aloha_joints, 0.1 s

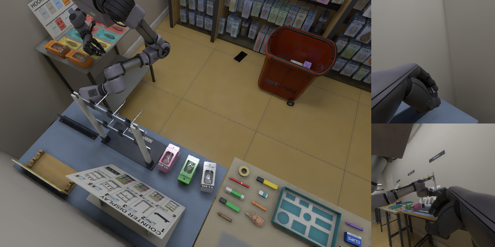R joints -60 14 138 100 -60 -56, 80 -39 142, -16 87 -46, 76 41 50, 22, tips 15 28 124, 22 66 125, 5 65 126, -11 40 66, -27 37 59. L joints -32 5 137 55 -48 -20, 343 118 133, 27 -64 -72, -86 18 -48, 14, tips 15 -32 124, 22 -62 126, 5 -61 125, -12 -62 122, -31 -63 110. Torso joints 517. Base. Camera 500 974 1072, -36 -32 -88, -66 76 -1
[-0.552, 0.081, 2.383, 0.955, -0.833, -0.343, 0.14, 0.015, -0.032, 0.124, 0.022, -0.062, 0.126, 0.005, -0.061, 0.125, -0.012, -0.062, 0.122, -0.031, -0.063, 0.110, -1.053, 0.246, 2.409, 1.748, -1.045, -0.971, 0.23, 0.015, 0.028, 0.124, 0.022, 0.066, 0.125, 0.005, 0.065, 0.126, -0.011, 0.040, 0.066, -0.027, 0.037, 0.059, 0.517, 0.000, 0.000, 0.000]

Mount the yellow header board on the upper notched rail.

[-0.558, 0.092, 2.386, 0.960, -0.824, -0.340, 0.15, 0.015, -0.032, 0.124, 0.021, -0.062, 0.125, 0.005, -0.061, 0.125, -0.013, -0.062, 0.122, -0.031, -0.063, 0.110, -1.057, 0.235, 2.409, 1.742, -1.053, -0.972, 0.23, 0.015, 0.028, 0.125, 0.023, 0.066, 0.125, 0.005, 0.065, 0.126, -0.011, 0.040, 0.066, -0.027, 0.037, 0.059, 0.517, 0.014, -0.019, -0.043]
